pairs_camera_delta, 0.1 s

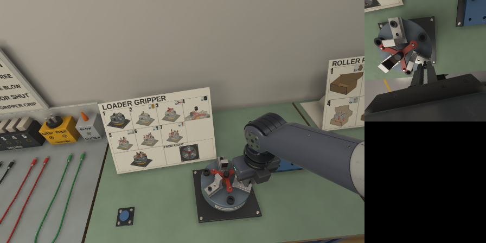R 198 177 546, 10 68 72, 96 -25 11, 12. Base. Camera 683, -10 -68 -72

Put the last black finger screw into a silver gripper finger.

position x=+1 y=+6 z=+6 grip=-12 | base forward=+0 left=+0 turn_left=+0.0
